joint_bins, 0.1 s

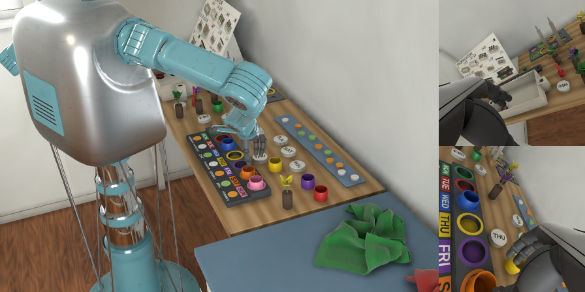R joints 54 83 -105 124 -1 -31 78, 309 -328 82, 0 0 -100, 95 31 0, 48, tips 15 15 124, 22 78 125, 4 78 125. L joints -23 47 39 144 55 -88 19, 310 388 276, 0 0 -100, -100 0 0, 96, tips 15 12 123, 21 -106 124, 4 -106 125. Torso joints 413. Base. Camera -688 -1311 983, 56 64 -52, 72 -69 -8

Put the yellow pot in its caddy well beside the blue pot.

144 121 118 119 140 128 126 137 128 128 128 128 128 128 128 128 128 128 128 128 128 128 128 128 255 128 128 128 128 128 128 128 128 128 128 128 128 128
